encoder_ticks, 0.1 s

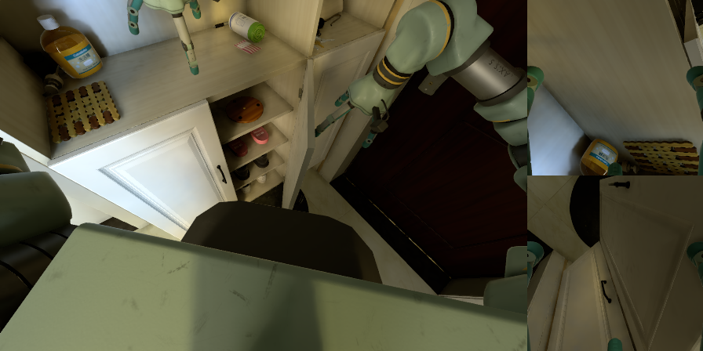R joints 82 36 -66 108 -131 118 144, 496 -121 995, 10 23 -97, 39 89 25, 142, tips 0 -82 146, 71 41 146, -71 41 147. L joints 130 42 -108 103 -129 121 -122, 524 295 1160, 33 32 -89, -63 -62 -46, 142, tips 0 82 147, 71 -41 147, -71 -41 147. Torso joints 338. Camera 93 13 1356, 50 10 -86, 19 -98 0
2982,2460,1295,3275,556,3386,3685,142,0,-82,146,71,41,146,-71,41,147,3527,2524,818,3223,585,3428,656,142,0,82,147,71,-41,147,-71,-41,147,338

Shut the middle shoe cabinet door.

2984,2358,1288,3267,519,3395,3783,142,0,-82,146,72,41,145,-71,41,147,3527,2524,818,3224,585,3428,657,142,0,81,147,71,-40,147,-71,-41,147,338
